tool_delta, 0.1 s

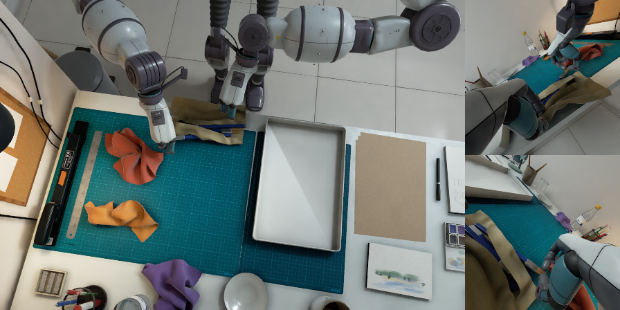R -196 1012 359, -10 100 1, 19 3 -98, 2, tips 24 42 133, 27 72 135, 9 56 78. L -3 991 463, -7 100 -2, 25 3 97, 0, tips 22 -50 151, 29 -69 154, 6 -69 153. Base. Camera 1038, 1 96 29, 100 -1 0

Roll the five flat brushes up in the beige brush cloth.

R493499493502497500498t501507497i501494498m500500500 L500500500t501495498i501505499m500501500 B500500500
